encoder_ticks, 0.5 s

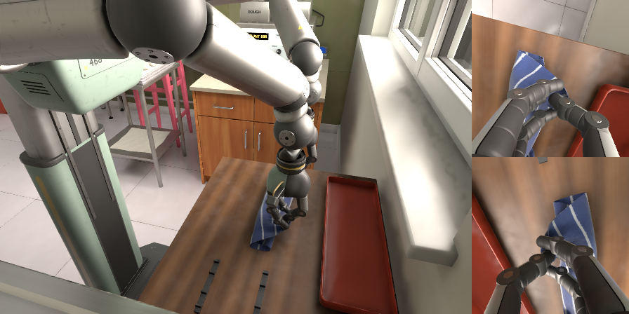R joints 100 5 -127 84 -54 13 -3, 546 -27 55, 1 1 -100, -99 12 -1, 0, tips 0 -3 143, 23 -8 142, 0 13 149, -23 -5 143. L joints 100 28 -127 95 -57 6 -11, 537 178 55, 0 0 -100, 98 21 0, 0, tips 0 7 142, 23 8 142, 0 -10 148, -23 6 143. Torso joints 759. Base. Camera 609 -531 557, -28 78 -55, 94 33 -2
3185,2105,603,3006,1430,2193,2018,0,0,-3,143,23,-8,142,0,13,149,-23,-5,143,3191,2361,607,3134,1394,2120,1920,0,0,7,142,23,8,142,0,-10,148,-23,6,143,759,0,0,2048

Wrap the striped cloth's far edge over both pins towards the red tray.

3189,2093,582,3001,1450,2206,1920,0,0,9,136,23,-8,142,0,-4,143,-23,-5,143,3180,2362,612,3129,1393,2113,1811,0,0,-3,137,23,8,142,0,3,142,-23,6,143,763,0,0,2048
